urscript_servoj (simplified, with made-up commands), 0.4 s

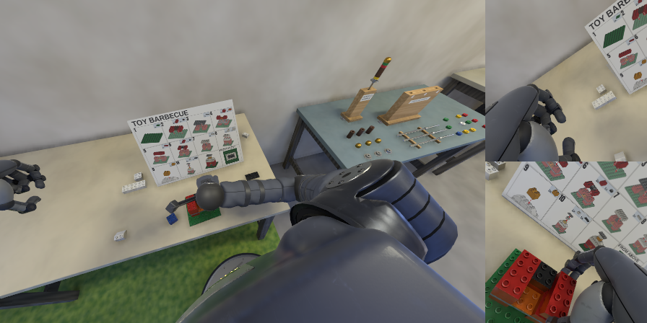R joints 21 27 -58 126 -4 -103 73, 409 -96 81, 0 1 -100, 96 -27 0, 58, tips 16 10 125, 24 83 125, 6 83 125, -10 43 56, -22 42 51. L joints 61 54 -40 123 62 -93 40, 501 220 331, 0 0 -100, -97 22 0, 12, tips 18 -28 106, 17 -66 108, 6 -44 74, -10 -40 66, -22 -39 59. Torso joints 699. Base. Head -37 53. Camera 110 -44 663, 48 -36 -80, -60 -80 0
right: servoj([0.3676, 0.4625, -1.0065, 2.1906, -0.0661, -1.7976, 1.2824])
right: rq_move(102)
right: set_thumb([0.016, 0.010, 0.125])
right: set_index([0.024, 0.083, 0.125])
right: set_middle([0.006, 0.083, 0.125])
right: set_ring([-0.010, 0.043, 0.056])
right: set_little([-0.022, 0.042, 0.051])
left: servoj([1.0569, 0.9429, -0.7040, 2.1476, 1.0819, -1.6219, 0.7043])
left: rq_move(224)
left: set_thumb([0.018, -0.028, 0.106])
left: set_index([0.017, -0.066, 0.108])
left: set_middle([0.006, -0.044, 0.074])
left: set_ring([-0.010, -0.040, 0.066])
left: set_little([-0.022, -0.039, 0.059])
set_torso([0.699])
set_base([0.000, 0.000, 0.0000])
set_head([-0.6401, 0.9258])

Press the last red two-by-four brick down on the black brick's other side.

right: servoj([0.3521, 0.4654, -1.0151, 2.1639, -0.0805, -1.7608, 1.2926])
right: rq_move(142)
right: set_thumb([0.018, 0.044, 0.118])
right: set_index([0.022, 0.065, 0.123])
right: set_middle([0.006, 0.067, 0.121])
left: servoj([1.0573, 0.9410, -0.7052, 2.1443, 1.0809, -1.6215, 0.7027])
left: rq_move(223)
left: set_thumb([0.018, -0.029, 0.105])
left: set_little([-0.021, -0.039, 0.059])
set_base([0.000, 0.000, 0.0003])
set_head([-0.6378, 0.9248])
